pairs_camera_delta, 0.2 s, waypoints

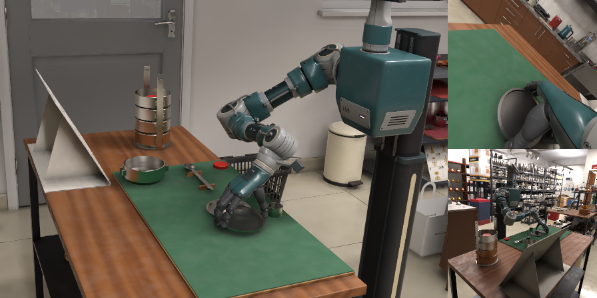R 52 184 1565, -8 94 33, -85 11 -52, 96, tips 16 -17 120, 22 113 120, 4 115 121, -13 111 119, -28 106 101. Base. Camera 737, 5 -94 -34

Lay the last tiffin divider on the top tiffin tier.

position x=+0 y=+3 z=+2 rotation rx=+0.1 ry=+0.0 rz=+0.0 thumb thumb_x=-1 thumb_y=+2 thumb_z=+0 index index_x=-1 index_y=-1 index_z=+0 middle middle_x=+0 middle_y=+0 middle_z=+0 ring ring_x=+0 ring_y=+0 ring_z=+1 little little_x=+0 little_y=+0 little_z=-1 | base forward=+0 left=+0 turn_left=+0.0
